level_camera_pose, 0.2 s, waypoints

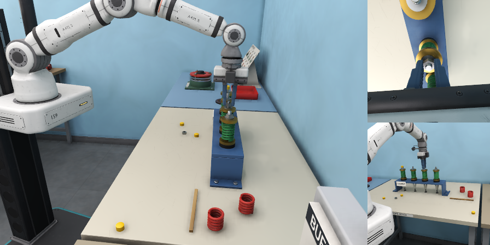R 159 288 893, 0 100 0, 98 0 -20, 18. Base. Camera 507, 0 38 92, 100 -1 0
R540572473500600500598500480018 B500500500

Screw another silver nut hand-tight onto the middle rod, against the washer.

R540572473500600500578500437000
